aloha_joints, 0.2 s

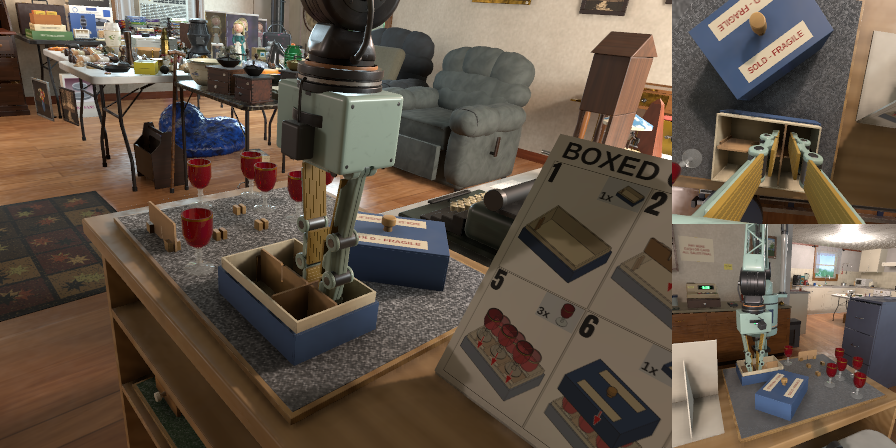R joints 21 59 85 0 37 -19, 859 -323 858, -1 0 -100, -3 -100 0, 20. Torso joints 219. Base. Camera 514 -716 1169, 62 68 -40, 76 -65 7
[0.371, 1.022, 1.481, -0.001, 0.650, -0.339, 0.11, 0.219, 0.000, 0.000, 0.000]

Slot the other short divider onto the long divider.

[0.371, 1.022, 1.481, -0.002, 0.652, -0.338, 0.11, 0.219, 0.000, 0.000, 0.000]
